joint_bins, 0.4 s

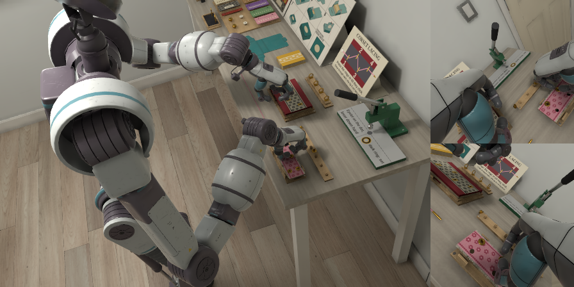R joints 17 17 -36 118 1 -79 27, 530 2 34, 3 0 -100, 97 25 3, 1, tips 24 42 133, 27 73 136, 8 54 92. L joints 27 46 -31 128 33 -77 30, 539 172 149, 0 0 -100, -94 34 0, 10, tips 24 -36 134, 26 -80 135, 9 -54 93. Torso joints 557. Base. Camera 189 -1028 1293, 6 69 -72, 95 -26 -17

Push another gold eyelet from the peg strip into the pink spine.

128 129 129 128 129 129 128 0 128 131 128 128 124 128 128 128 128 128 128 128 128 128 128 128 23 128 128 128 128 128 128 128 128 128 128 128 128 128
